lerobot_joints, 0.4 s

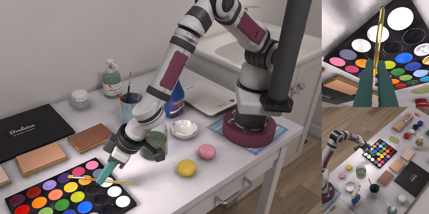R joints -49 47 97 -67 32 94, 406 322 819, 52 -1 -86, 3 100 1, 7. Camera 185 871 1391, 11 -84 -53, -99 -13 0
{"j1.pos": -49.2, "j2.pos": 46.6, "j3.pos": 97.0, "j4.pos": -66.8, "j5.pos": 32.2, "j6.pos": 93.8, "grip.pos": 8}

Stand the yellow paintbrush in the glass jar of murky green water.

{"j1.pos": -49.3, "j2.pos": 43.5, "j3.pos": 97.0, "j4.pos": -62.7, "j5.pos": 34.4, "j6.pos": 88.0, "grip.pos": 0}
